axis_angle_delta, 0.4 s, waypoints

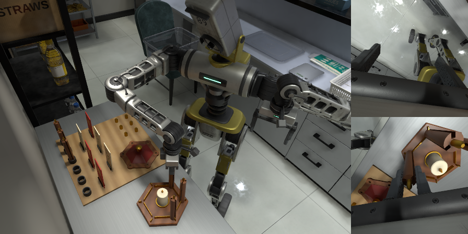R 397 -20 158, 0 0 -100, 88 48 0, 23. L 220 271 354, 0 0 -100, 0 -100 0, 110. Base. Camera 925 259 1010, -65 -33 -69, -48 88 3

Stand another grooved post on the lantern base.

right position: 0.0 0.0 -0.4; rotation: 0.76 -0.27 -0.59 0.1; gripper: 4.8
left position: 0.0 0.0 0.0
base: 0.0 0.0 0.0
